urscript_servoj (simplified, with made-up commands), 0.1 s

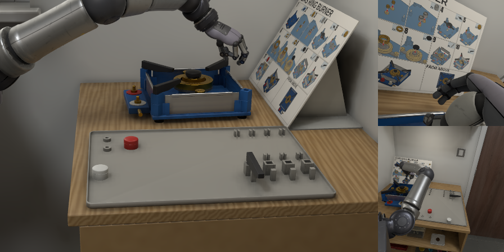R joints 133 39 41 78 -95 -62 106, 648 -287 135, 35 19 -92, 45 -89 -1, 25, tips 12 21 105, 20 58 106, 5 58 105, -8 34 56. Torso joints 668. Base. Camera -400 -1470 549, 57 74 -36, 80 -60 2
servoj([2.3215, 0.6871, 0.7181, 1.3558, -1.6498, -1.0749, 1.8470])
rq_move(175)
set_thumb([0.012, 0.021, 0.105])
set_index([0.020, 0.058, 0.106])
set_middle([0.005, 0.058, 0.105])
set_ring([-0.008, 0.034, 0.056])
set_torso([0.668])
set_base([0.000, 0.000, 0.0000])

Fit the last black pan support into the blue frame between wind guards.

servoj([2.4131, 0.9218, 0.6725, 1.4566, -1.6884, -0.9894, 1.6210])
set_thumb([0.013, 0.021, 0.105])
